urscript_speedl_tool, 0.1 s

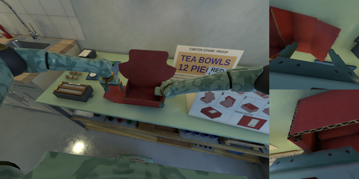R 185 516 371, 6 87 49, -99 0 13, 9. L -145 483 393, 5 99 16, -99 3 13, 107. Base. Head 6 52. Camera 540, 0 78 62, 100 0 0

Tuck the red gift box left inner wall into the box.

speedl(in_tool([0.000, 0.000, 0.000, 0.00, 0.00, 0.00]), a=5) # right
rq_move(238) # right
speedl(in_tool([-0.005, -0.089, -0.067, 0.02, -0.11, 0.01]), a=5) # left
rq_move(11) # left
set_base([0.000, 0.000, 0.00])
set_head([0.00, 0.00])
